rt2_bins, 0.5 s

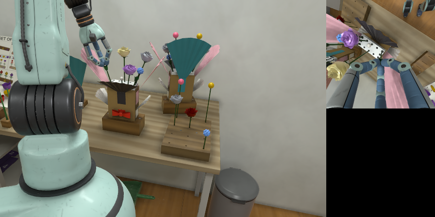R 413 -155 267, -7 -33 -94, 47 82 -33, 4, tips 0 -10 146, 8 5 145, -8 5 146. Base. Camera -524 -73 570, 83 -31 -47, -31 -95 7

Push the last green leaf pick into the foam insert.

0 127 127 116 128 128 128 241 128 128 128 128 128 129 127 128 128 128 128 128
